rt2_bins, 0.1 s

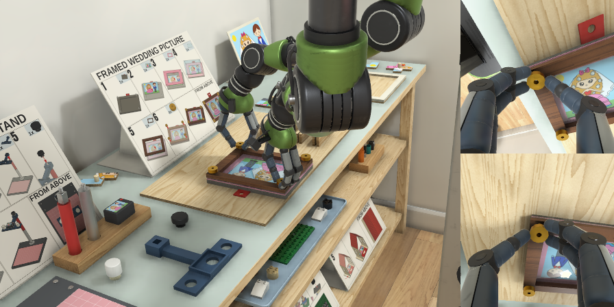R 516 -250 54, 0 0 -100, -97 -23 0, 18, tips 0 -17 145, 12 17 147, -12 17 146. L 331 -112 53, 0 -1 -100, 89 -45 0, 18, tips 0 18 145, 12 -16 146, -12 -17 146. Base. Camera -178 919 684, 47 -76 -44, -87 -49 -8

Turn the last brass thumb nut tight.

0 128 128 127 128 128 162 209 128 127 128 128 128 128 128 130 128 128 129 128 128 128 162 208 128 129 127 128 127 128 128 127 128 128 128 128
